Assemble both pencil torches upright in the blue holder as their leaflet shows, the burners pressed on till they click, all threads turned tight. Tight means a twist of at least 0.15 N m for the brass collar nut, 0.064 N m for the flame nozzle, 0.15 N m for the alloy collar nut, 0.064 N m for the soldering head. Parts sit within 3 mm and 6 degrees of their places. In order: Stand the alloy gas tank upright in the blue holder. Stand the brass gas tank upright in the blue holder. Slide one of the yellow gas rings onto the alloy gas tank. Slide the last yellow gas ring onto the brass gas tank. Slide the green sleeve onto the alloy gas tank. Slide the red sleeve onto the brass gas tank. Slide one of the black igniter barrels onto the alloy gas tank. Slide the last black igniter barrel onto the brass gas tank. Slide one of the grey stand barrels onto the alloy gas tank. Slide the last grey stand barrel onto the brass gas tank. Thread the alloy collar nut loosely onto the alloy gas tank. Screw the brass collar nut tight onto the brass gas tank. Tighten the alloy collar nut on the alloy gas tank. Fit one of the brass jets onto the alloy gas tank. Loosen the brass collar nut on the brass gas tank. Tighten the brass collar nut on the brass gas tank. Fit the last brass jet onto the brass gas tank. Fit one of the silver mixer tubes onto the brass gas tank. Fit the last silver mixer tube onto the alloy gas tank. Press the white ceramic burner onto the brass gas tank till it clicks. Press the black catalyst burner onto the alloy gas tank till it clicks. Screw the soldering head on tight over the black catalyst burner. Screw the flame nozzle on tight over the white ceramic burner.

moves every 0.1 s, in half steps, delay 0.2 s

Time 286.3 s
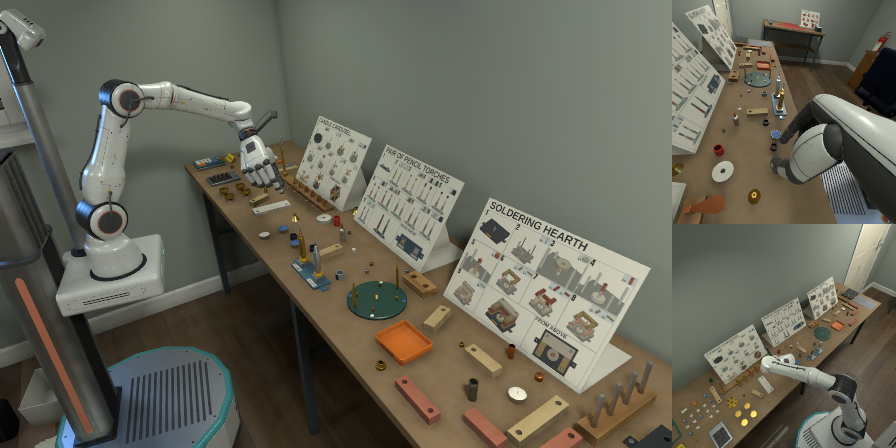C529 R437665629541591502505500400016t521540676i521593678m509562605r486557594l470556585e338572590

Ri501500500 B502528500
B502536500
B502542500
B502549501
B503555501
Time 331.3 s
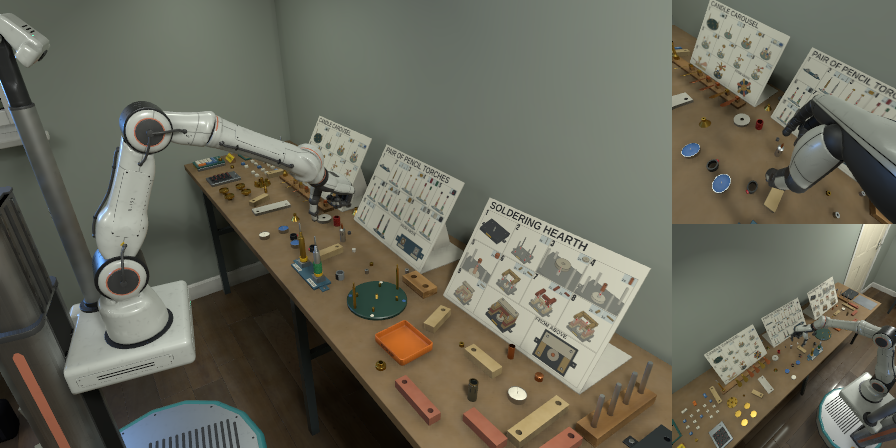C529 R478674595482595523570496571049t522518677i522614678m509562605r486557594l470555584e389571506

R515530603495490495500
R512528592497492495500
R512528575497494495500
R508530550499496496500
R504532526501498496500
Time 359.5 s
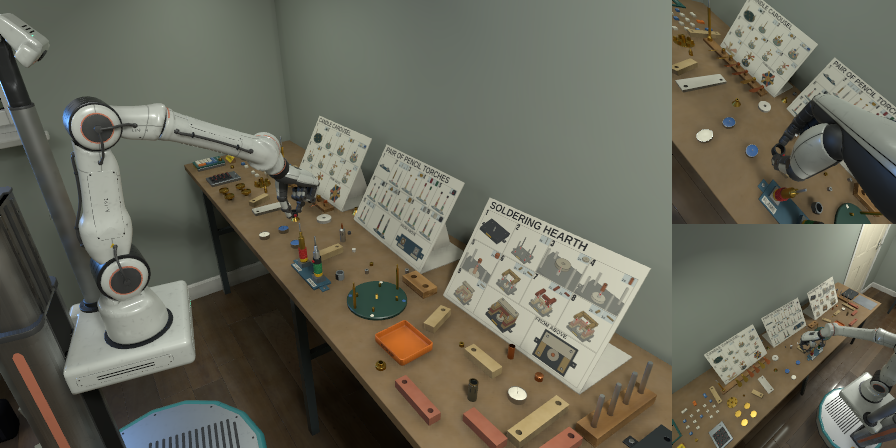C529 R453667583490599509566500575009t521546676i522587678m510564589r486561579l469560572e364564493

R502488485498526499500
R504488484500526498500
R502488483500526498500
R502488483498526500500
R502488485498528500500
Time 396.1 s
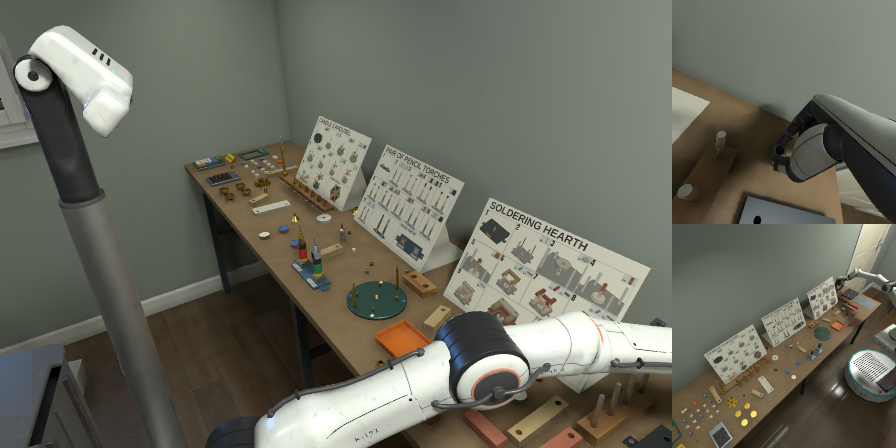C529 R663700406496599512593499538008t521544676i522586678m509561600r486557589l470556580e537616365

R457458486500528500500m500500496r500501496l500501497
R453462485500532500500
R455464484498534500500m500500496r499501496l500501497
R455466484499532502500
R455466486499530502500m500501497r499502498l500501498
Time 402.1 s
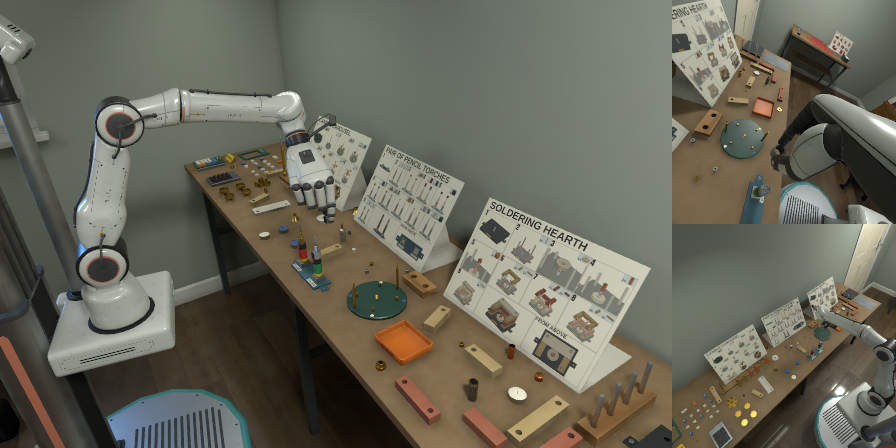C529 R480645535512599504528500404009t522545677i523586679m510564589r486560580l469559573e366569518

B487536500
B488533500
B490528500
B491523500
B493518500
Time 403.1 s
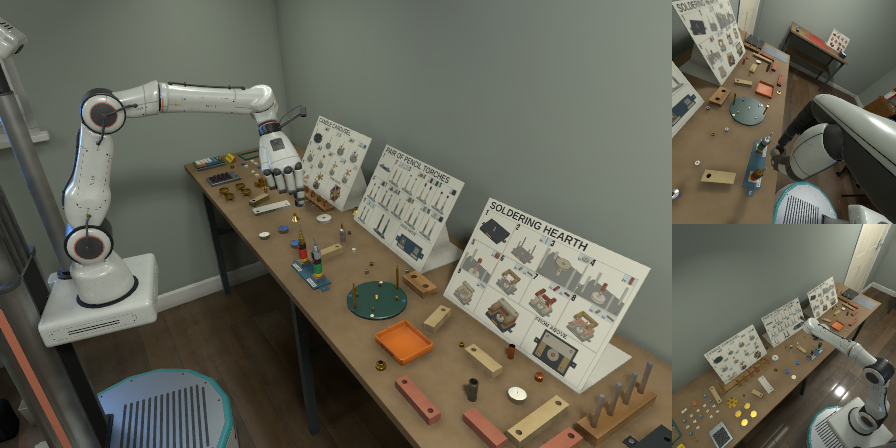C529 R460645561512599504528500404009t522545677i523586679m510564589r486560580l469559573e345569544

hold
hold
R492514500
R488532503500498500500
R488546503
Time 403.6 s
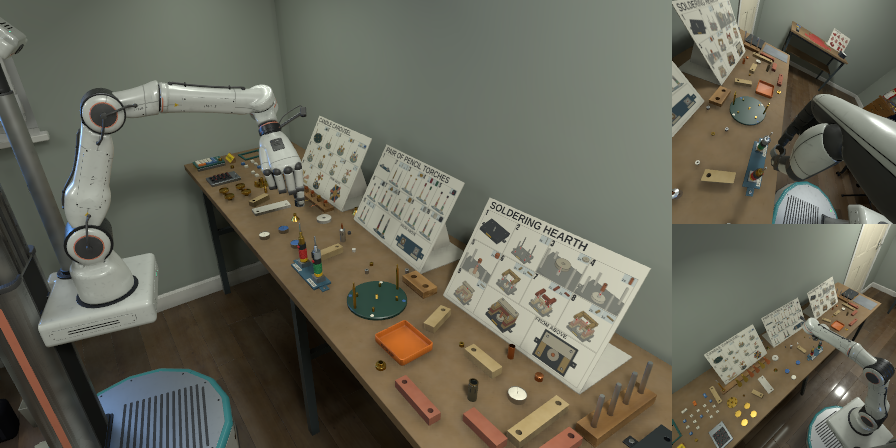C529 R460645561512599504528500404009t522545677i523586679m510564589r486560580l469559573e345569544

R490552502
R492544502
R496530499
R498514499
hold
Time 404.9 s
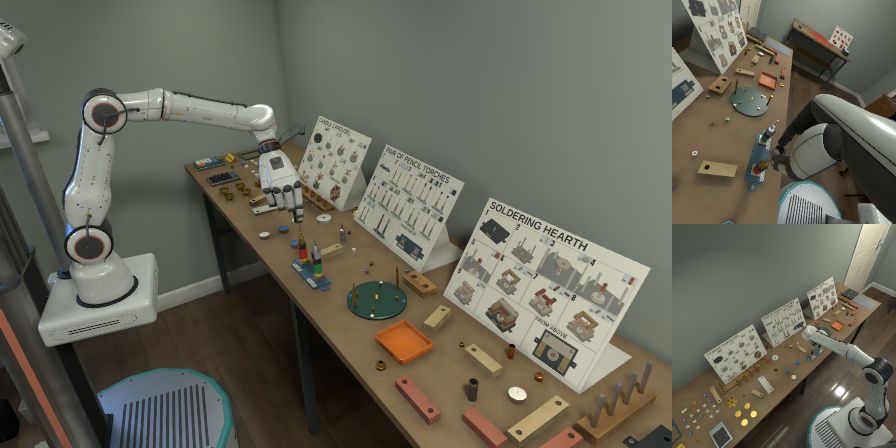C529 R458659562512599504530500404009t522545677i523586679m510564589r486560580l469559573e346570545

R499552502
R500552498
R498542499
R498534499
R500526498
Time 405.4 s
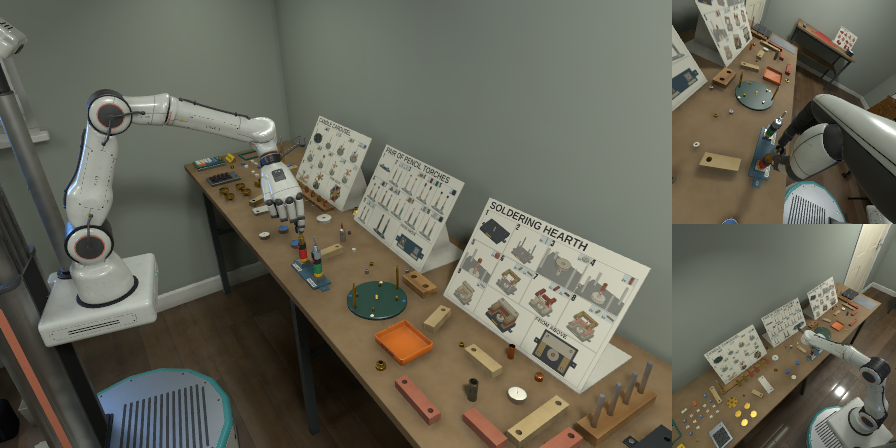C529 R458671563511599504532500405009t522545677i523586679m510564589r486560580l469559573e349571546

R497524497
R498524499
R498514499
hold
hold
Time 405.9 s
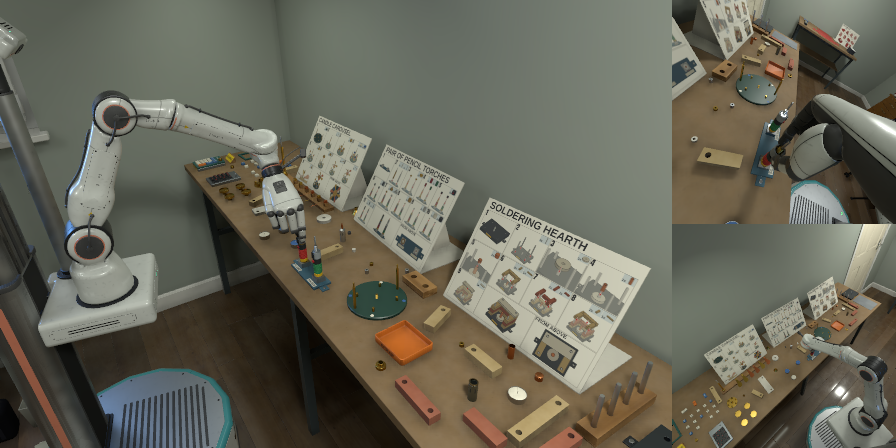C529 R457679563511599504532500405009t522545677i523586678m510564589r486560580l469559573e351572548

R500500498
Rt501505498i500495498
Rt500502500i500498500
R498498499t500499500i500501500
Rt500499500i500501500
R498494499t500498500i500502500
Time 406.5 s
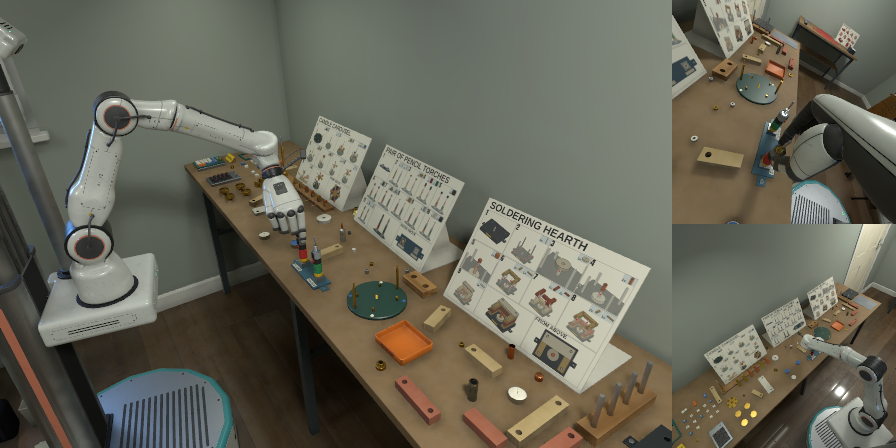C529 R458679563511599504532500405011t522543677i522587679m510564589r486560580l469559573e351572547

R500474498t500498500i500503500
R500450498t500495500i499507500m500499503r500499502l500499502
R498424499r500498506l500500504
R498410499t500497500m499498510r500498505l501497507
R500416500500498502500m499499506r500498509l500499504
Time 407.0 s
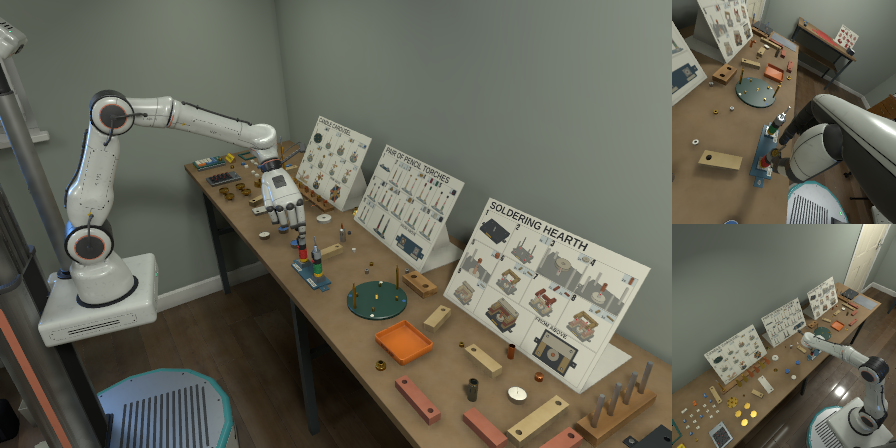C529 R457672563512599504532500405017t521540677i522592679m510563590r486560581l469559574e349571547

R503432503501492504500m500497507l501497505
R506458509498480511500m500498505r500499506l501498504
R512482516498468517500m500499505r500500503l501498504
R520496524497458523500r500500502l501500503
R524498529494450526500t500501500m500501502
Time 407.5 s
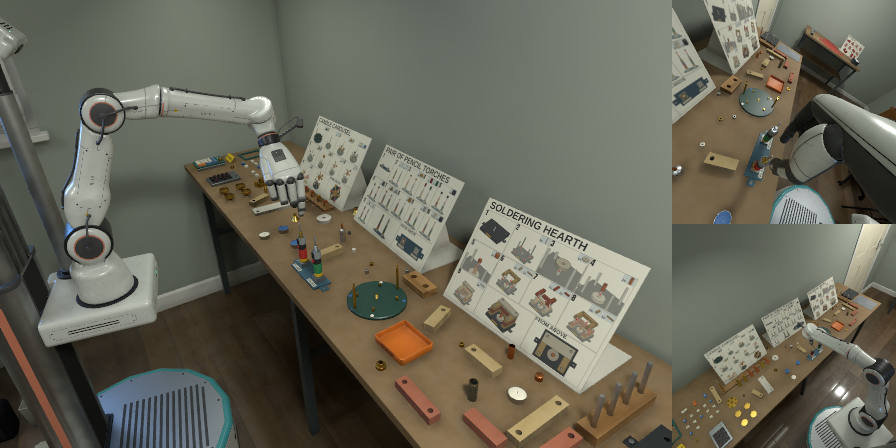C529 R459654565503600505545503411018t521538677i521595679m509559601r486557592l470555582e346570544

R524498531492446525500m500501502r500500501
R522496532491444523500m500501502
R521498536487442524500m499501502
R522498538485442522500m499501502
R522500540482440521500m500501502
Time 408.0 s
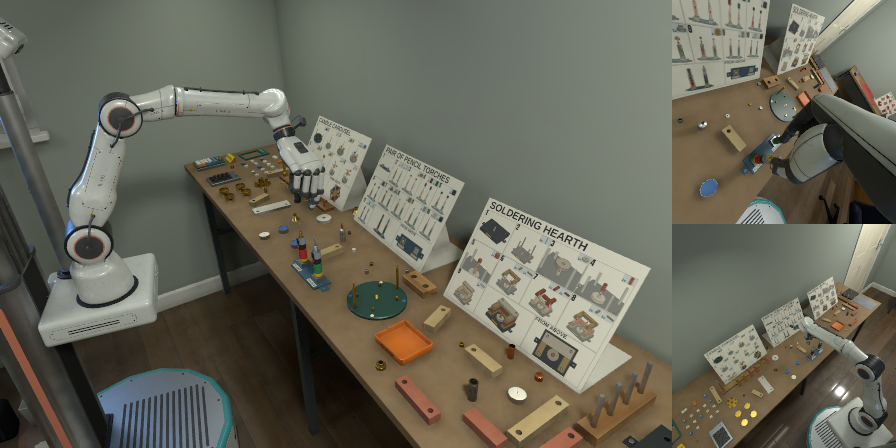C529 R464654573480598493578511439018t521539677i521595679m509560603r486557594l470556584e353573548

R518500541480438517500
R517500543475434516500m500501501
R517500543472430513500
R515502546470428511500
R513500544471428507500
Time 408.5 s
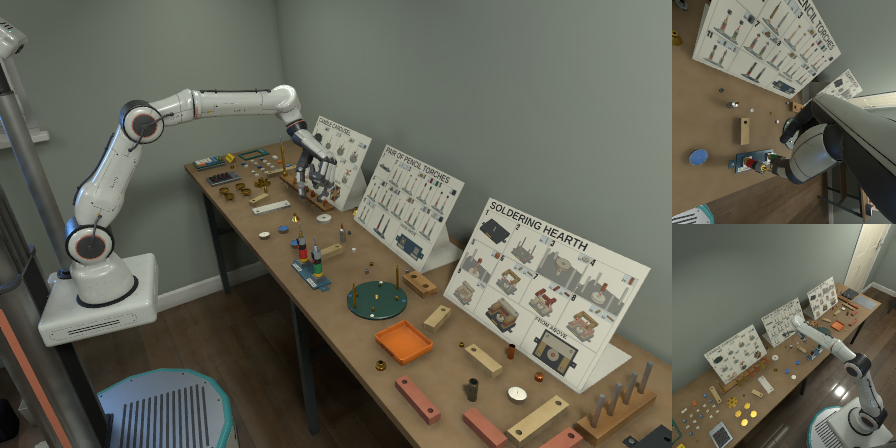C529 R469654583476587458597522490019t521539677i522595679m509561605r486557594l470556584e363581556

R512502542470426503500
R510500539469428499500
R507502537470426495500
R507502535471424491500
R506502534472424488500
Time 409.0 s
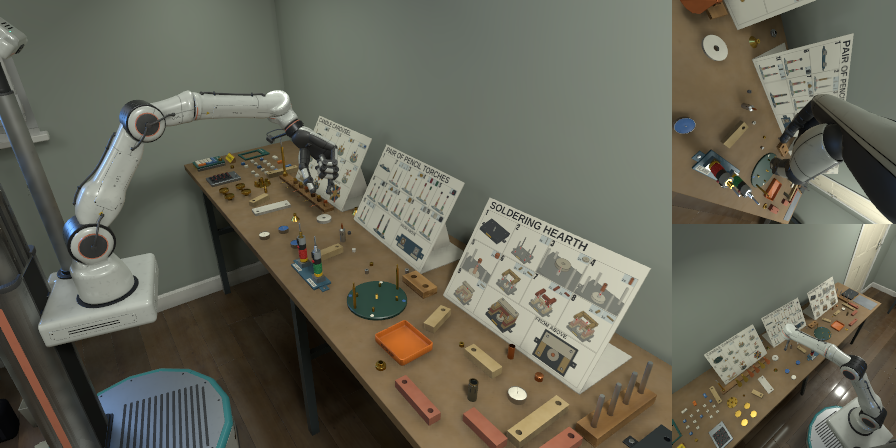C529 R476653594518566427578535551019t521539677i522595679m509562606r486557594l470556584e359580561

R505502530476426485500
R506502523480428484500
R504504517484438485500
R503514512489454488500
R502526508494470491500
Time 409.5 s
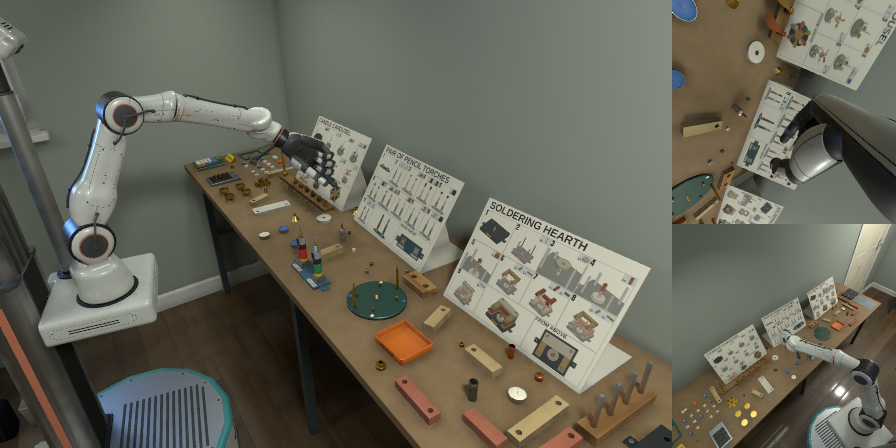C529 R481653603571543444537545581019t521539677i522595679m509562606r486557594l470556584e349573554

R500534502499484496500
R498534499
R497522497
hold
R497498497500498500500
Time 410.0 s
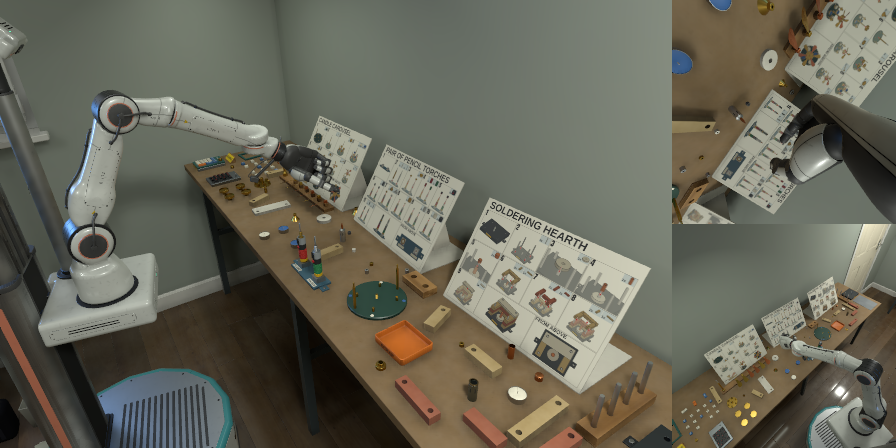C529 R482661605580539453527546584019t521539677i522595679m509562606r486557594l470556584e349573553

Rm499500500
hold
hold
Ri501500500
hold
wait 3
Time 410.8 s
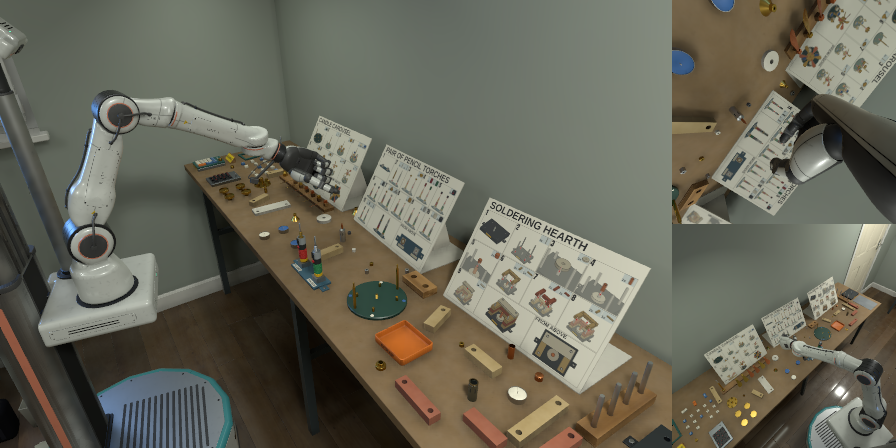C529 R482661605580539454527546585018t521539677i523595679m508562606r486557594l470556584e349573553

R499498496
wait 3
Rt499493501i502502500m499499501r499500502l501500502
Rt499492501i502505501m499501502
Rt498490501m499501502r499500502l500500502
Rt498490501i502505501m500501502r499500502l500500502
Rt497490501i501505501m500501502r499500502l500500502
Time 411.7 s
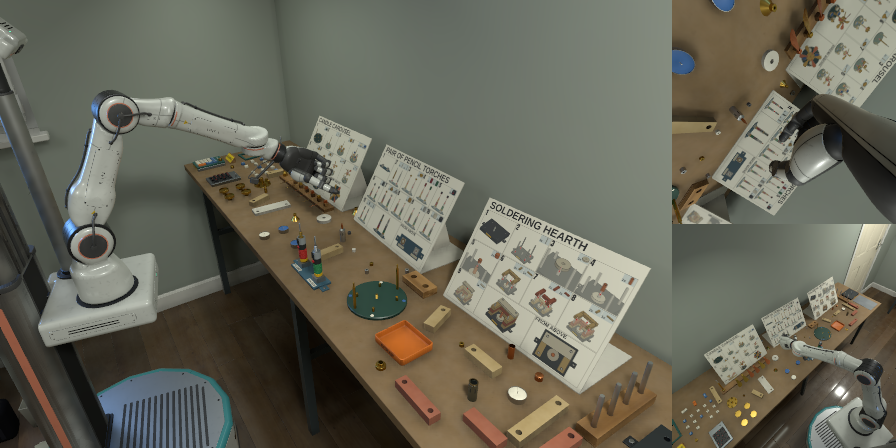C529 R482661605580539454527546585028t520531678i525599679m507562607r485557596l470555586e349573553

Rt497490501i501505501m500501502r499500502l500500502
Rt498490500i501505501m500501502r499500502l500500502
Rt498490500i501505501m500501502r499500502l500500502
Rt499490500i502505501m500501502r499500502l500500502
Rt499490499i502505500m500501502r500500502l500500502
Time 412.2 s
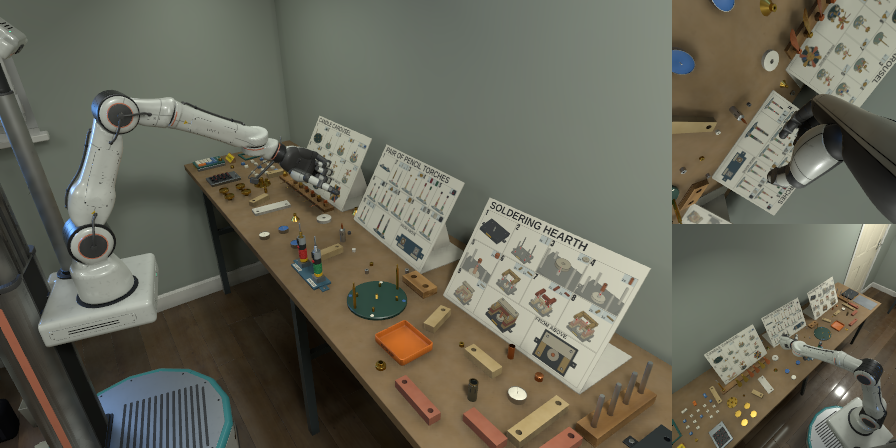C529 R482661605580539454527546585048t517515679i527606681m507563610r484557599l469555589e349573553

Rt499490499i502505500m500501502r500500502l500500502
Rt499490499i502505500m500501502r500500502l500500502
Rt499494499i502504500m500501502r500500502
Rt500491498i501514498m500503507r500501503
Rt502476494i500533492m500521529r500505517l501501509
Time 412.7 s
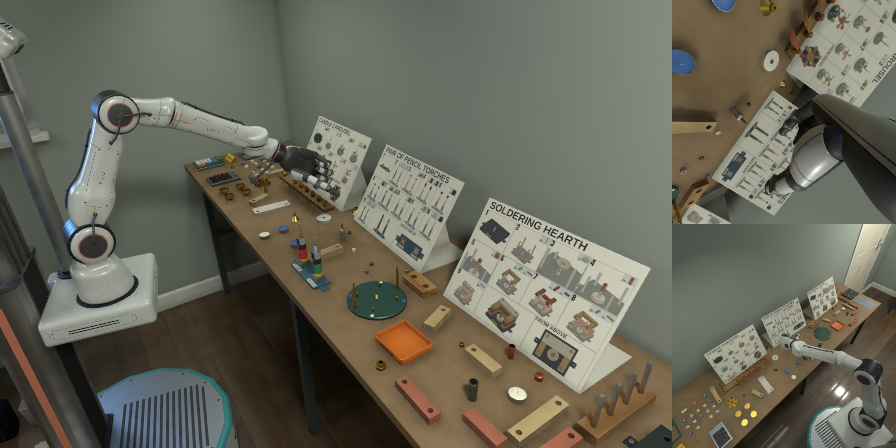C529 R482661605580539454527546585067t515501678i530614681m507565613r484557602l468555592e349573553

Rt504460484i499551480m499568545r500544550l499516539
Rt505458477i499554472m499605530r498600549l492567554
Rt502471479i499533478m499591507r499617520l485613521
Rt502486486i500515488m499555488l486601488
Rt501495493i500508493m499520491r500534486l495555471
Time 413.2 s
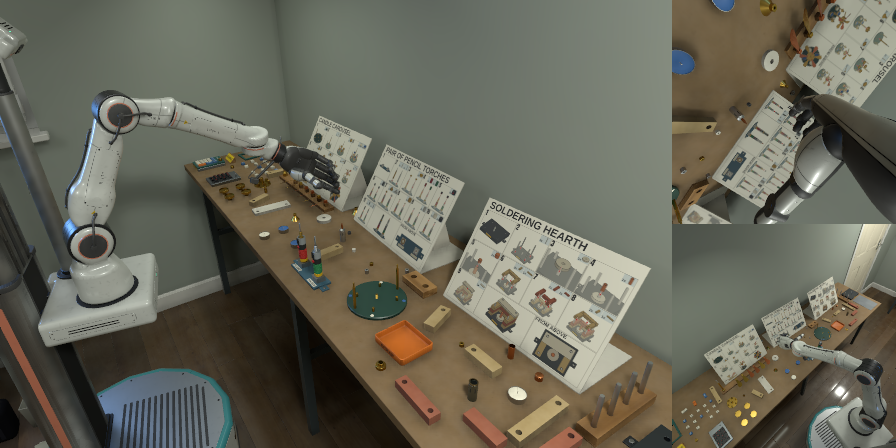C529 R482661605580539454527546585136t520456659i530673658m506650661r483625660l464594646e349573553

Rt502498497m500508495r500511493l502515485
Ri503499502m500499502r497499502l497501499
Ri503499502m501499502r497499502l497501499
Rr497499502
Ri503502499m501499502r497499502l497500499
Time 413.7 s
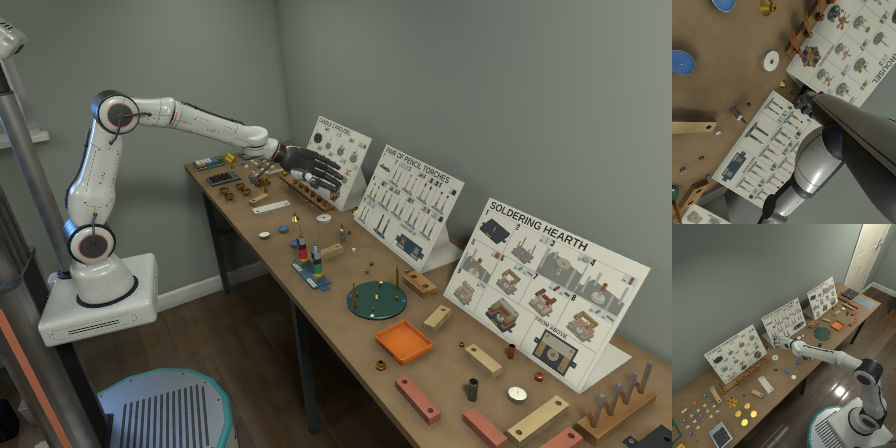C529 R482661605580539454527546585136t521447649i532682651m506683651r480681647l452674622e349573553

Ri503502499m500499502l497500499
Rr498499502
Ri502501500m500499502r499499502l497501499
Ri501501500l497500500
Rm500499502r500499502
Ri500501499m500499502r500499502l498500500
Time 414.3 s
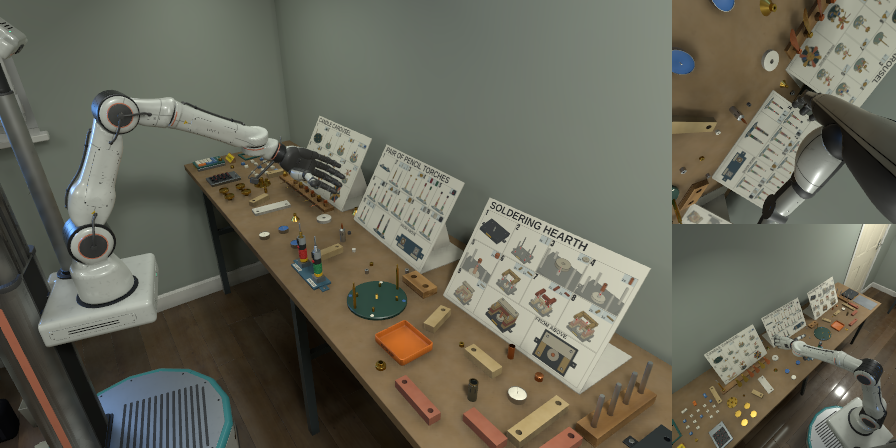C529 R482661605580539454527546585136t521447649i536684650m506682654r477680649l448676620e349573553

Ri500502499l499500500
Rm500499502r500499502
Rm500499502
R500500498i500501500r500499502
R506508499500502500500m500499502
R511518502i500501500m500499502
R513526503498502499500i500502499r500501500
R513524503m500499502
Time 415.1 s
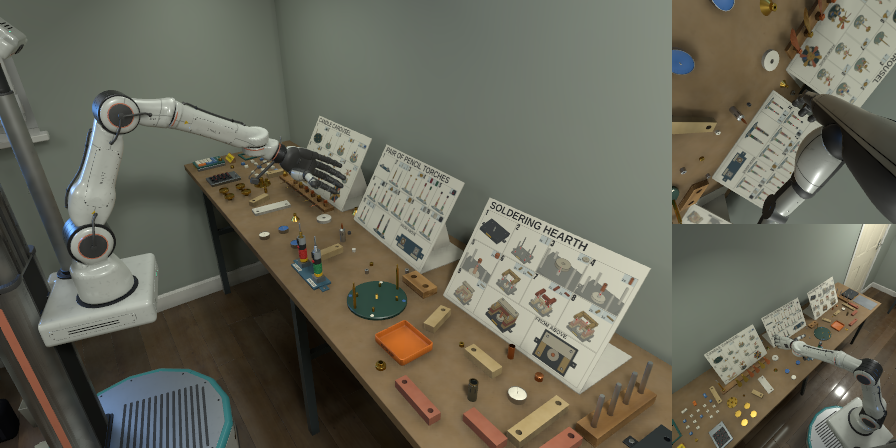C529 R483661605580539453527546584136t521447649i536688649m506680658r477679653l446675621e349573553

R513524503498502499500i501502499m500499502
R515524502498502499500i501502499r500501500
R515526502498502499500m500499502
R513522503i500502499m500499502r500501500
R511520502500500498500i500502499r500501500
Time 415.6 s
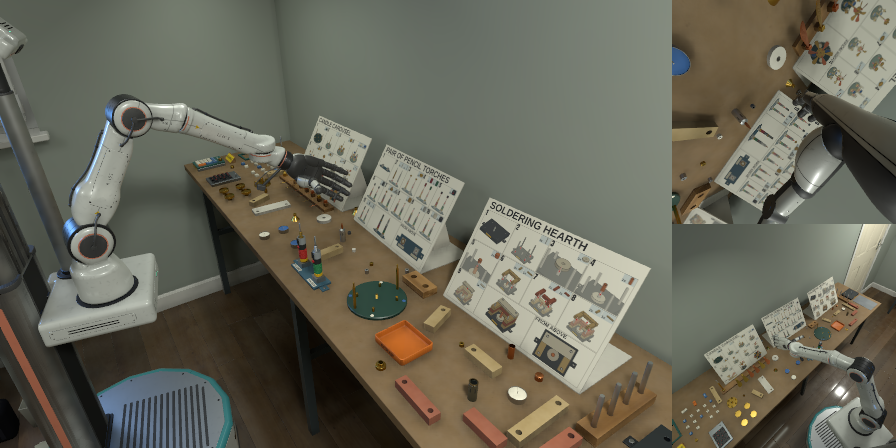C529 R488670606579537450530548582136t521447649i537691647m506678661r477680653l446675621e356578559

R509516502500500498500i500502499m500500501r500501500
R504508501i500502498m500501500r500502499
R500502498500500500500i500502498m500502500
Rr500502499
Rm500502500
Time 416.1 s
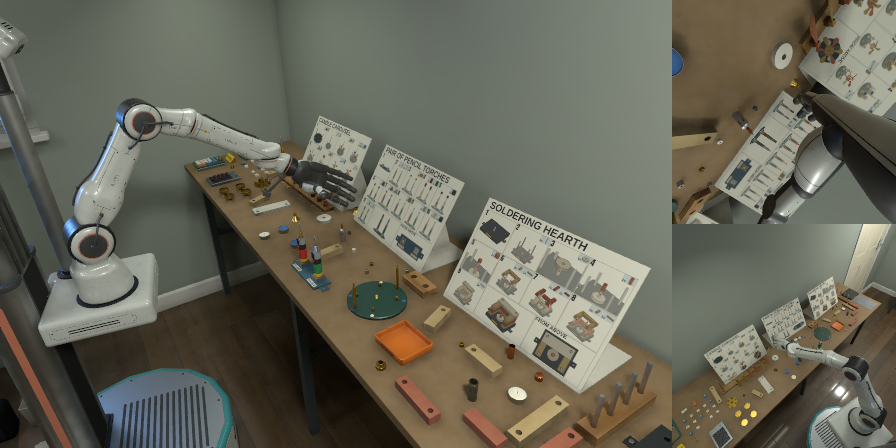C529 R490674607578536449531549582136t521447649i537694645m506678663r477682653l446675621e359581561

Rm500502500
Rr500501500
Rm500502500
Rr500501500
Rm500502499r500502499
Rm500502499
hold
Rr500501499
Rm500501500
Rr500501500
Rm500501500
Rm500501500
Rm500501500r500501499
Rm500501500r500502499
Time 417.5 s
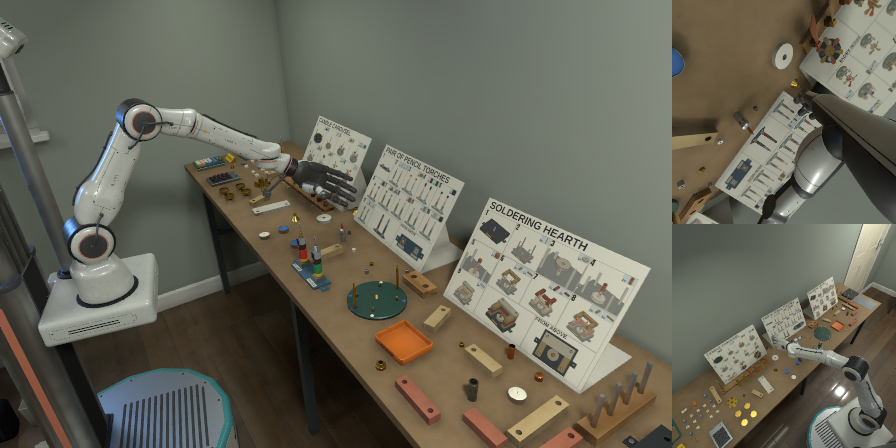C529 R490674607578536449531549582136t521447649i537695644m506687661r476690649l446675621e359580561

Rm500501500
Rm500501500
Rm500501500r500501499
Rm500501500
Rm500502500
hold
Rm500502499
Rm500502499
Rm500502499
hold
Rm500501500
Rm500501500
R500498500m500501500
R504504509496494501500m500502499
R509512520492488500500
R513516528492484500500m500502499
R513516530492482500500
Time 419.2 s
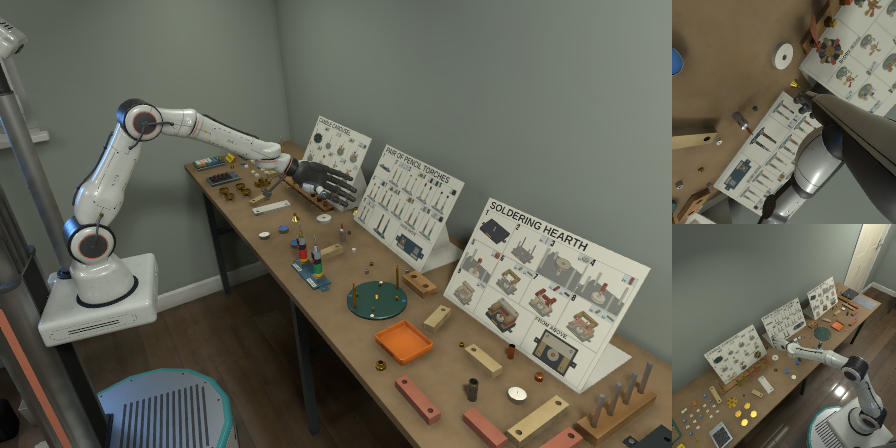C529 R491675609580535451528551582136t521447649i537695644m506693660r476690649l446675621e361582562

R513518530490482500500
R515516527492484500500m500501500
R520512522494486499500
R524506513496492499500m500501500
R528502505498496500500m500502499
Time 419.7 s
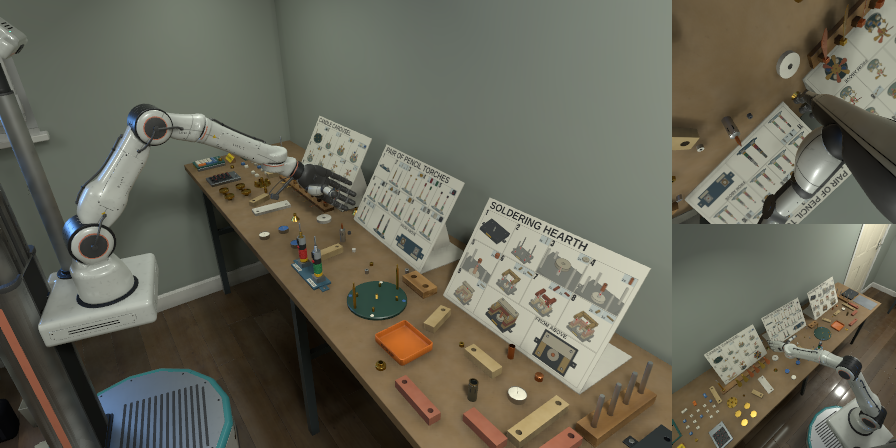C529 R496680618586531460516558580136t521447649i537695644m506695659r476690649l446675621e365587565

R528500504
R527500502502498500500
R525502500m500501500
R521506501m500501500
R516510500
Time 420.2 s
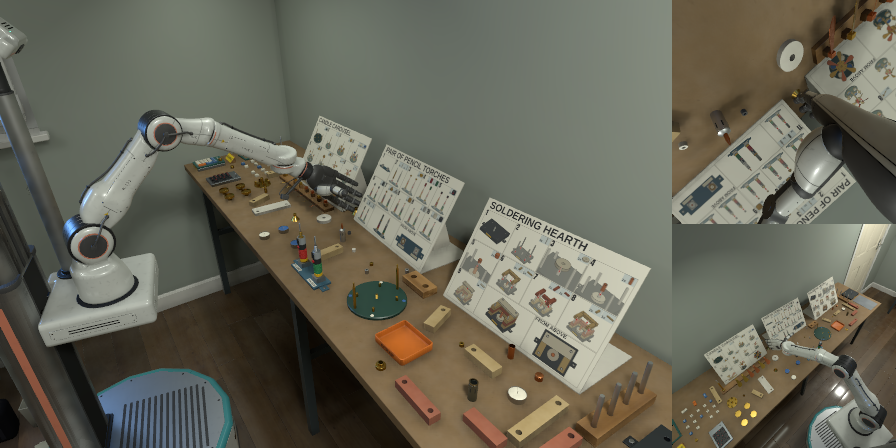C529 R503682620587531462513559579136t521447649i537695644m506697658r476690649l446675621e369591567

R515510501m500502499
R512510499
R506506501m500502499
Rm500502499
hold
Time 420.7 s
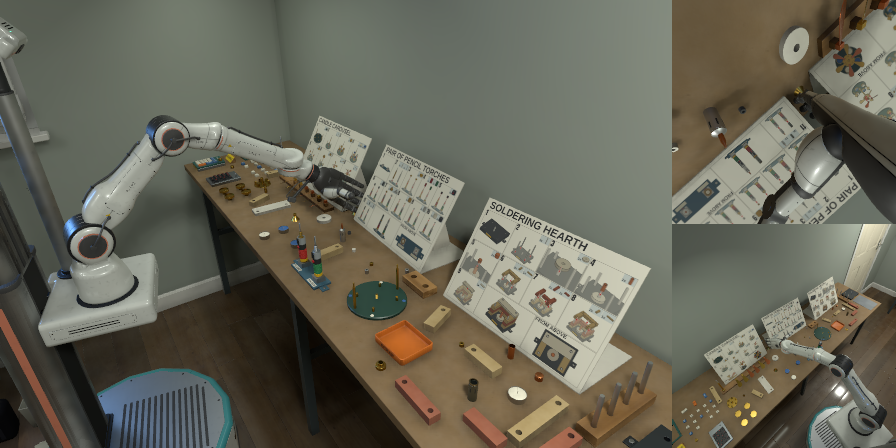C529 R508685621587531462513559579136t521447649i537695644m506699658r476690649l446675621e373595568

Rm500502499
hold
Rm500502499
hold
Rm500502499
hold
Rm500502499
Rm500502499
R497502495505500503500m500502499
R495506495509500504500m500502499
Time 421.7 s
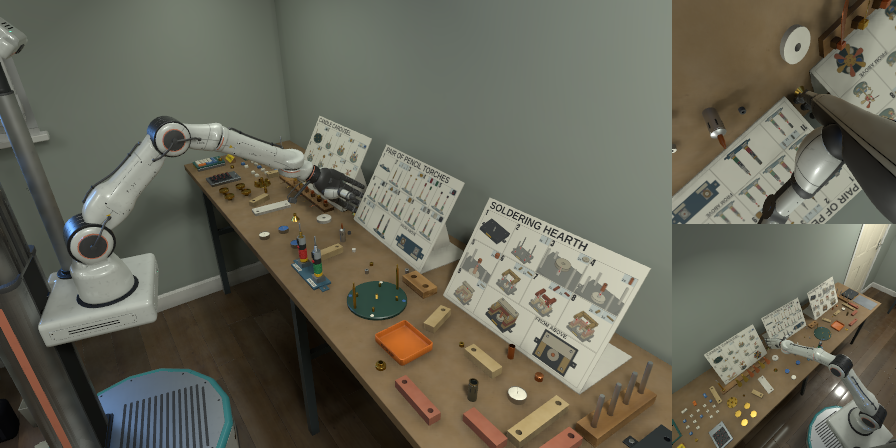C529 R508685621588531463513559580136t521447649i537695644m506705655r476690649l446675621e373596568

R496508499512500505500m500502498
R497508505512500507500m500502498
R499506506510500506500m500502498
R497506505508500506500m500501500
hold
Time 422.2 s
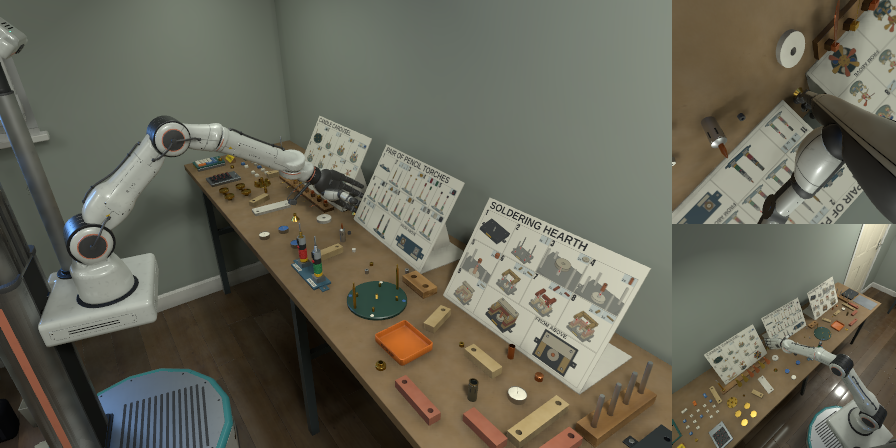C529 R507688622586538466511552584136t521447649i537695644m506709652r476690649l446675621e374595567

R500498498502500501500m500501500
R500498498502500500500m500502498
Rm500502498
Rm500502498
hold
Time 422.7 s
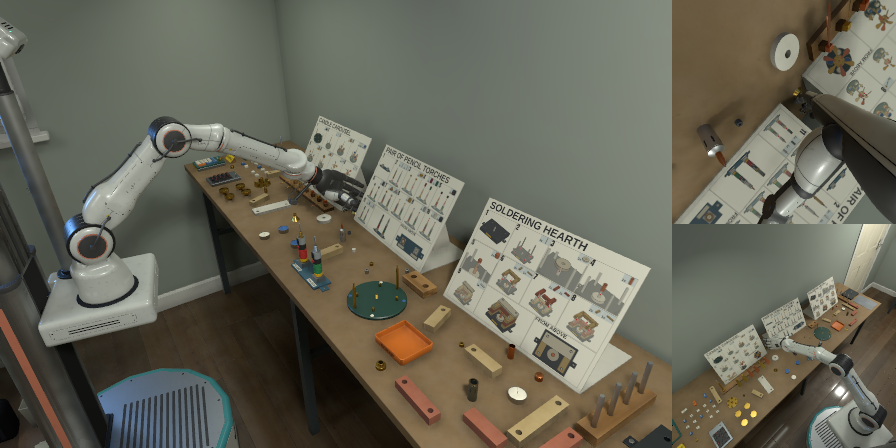C529 R507689623585541467510550586136t521447649i537695644m506710651r476690649l446675621e374596567

hold
R498490490498502499500m500501499
R501480485495504497500
R506468492495504497500
R515464502
R528470512500502500500
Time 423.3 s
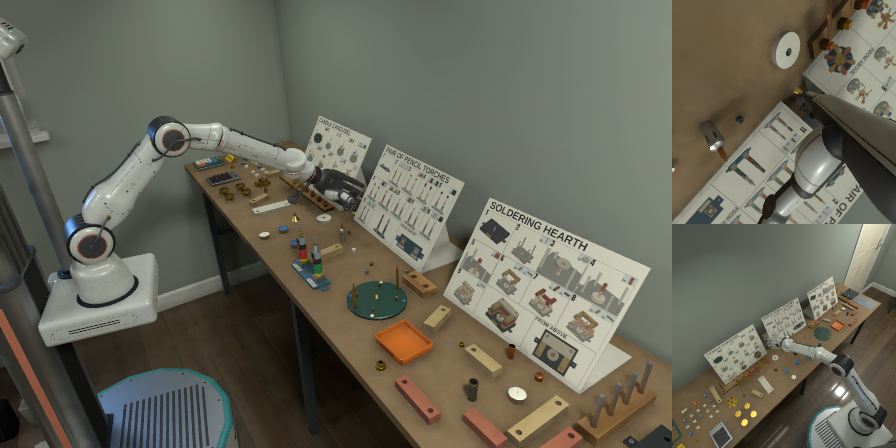C529 R508686621585539464512552585136t521447649i537695644m506713649r476690649l446675621e373595567

R536482520
R540492529
R543494531
R538498528501500498500
R533500527
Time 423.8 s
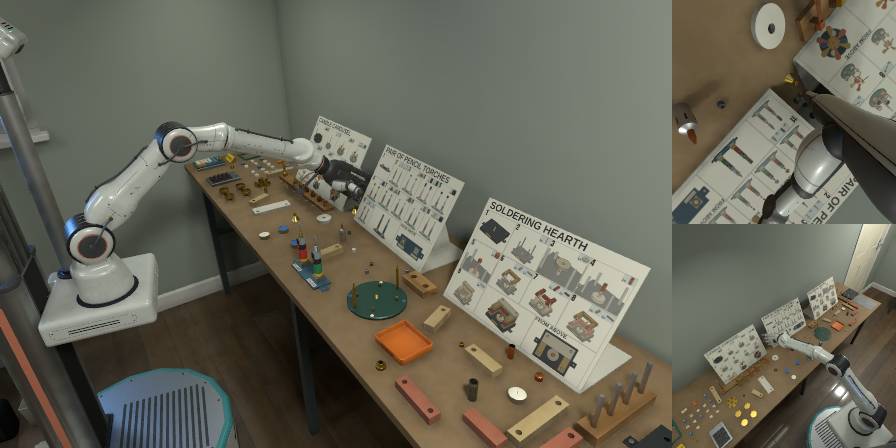C529 R517681627584539463513553584136t521447649i537695644m506713649r476690649l446675621e379605571

R529504526
R526504522
R524504521
R521504518
R513502509
